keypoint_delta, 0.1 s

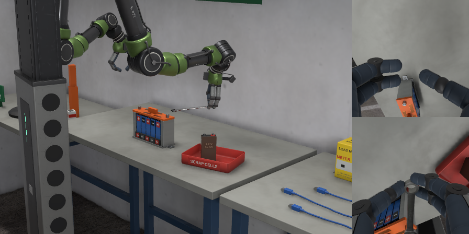R 144 535 2063, -11 99 -3, 21 -1 -98, 7, tips 0 -14 144, 12 9 144, -12 13 145. L -240 457 2375, 0 100 0, 91 0 41, 22, tips 0 20 130, 12 -19 131, -12 -19 131. Base. Camera 708, 0 27 96, 100 0 0

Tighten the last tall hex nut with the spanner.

R477483520497499486501499503t500524488i500482491m500478489 L500500500504500502496500498t500500500i500500500m500500500 B500500500
